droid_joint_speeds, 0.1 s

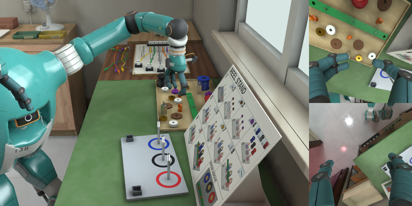R joints 163 85 -83 111 132 -111 -23, 379 -223 280, 0 0 -100, 0 100 0, 126, tips 0 -75 146, 12 74 147, -12 74 147. L joints 144 101 -99 102 -72 95 -6, 488 398 118, 1 -1 -100, 82 -58 1, 50, tips 0 34 131, 12 -33 132, -12 -33 132. Torso joints 292. Base. Camera 1009 -551 628, -49 74 -46, 84 54 -2

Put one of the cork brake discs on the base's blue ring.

[0.00, 0.00, 0.00, 0.00, 0.00, 0.00, 0.00, 0.00, 0.000, 0.000, 0.000, 0.000, 0.000, 0.000, 0.000, 0.000, 0.000, 0.00, 0.00, 0.00, 0.00, 0.00, 0.00, 0.00, 0.60, 0.000, 0.000, 0.000, 0.000, 0.000, 0.000, 0.000, 0.000, 0.000, 0.000, 0.000, 0.000, 0.00]
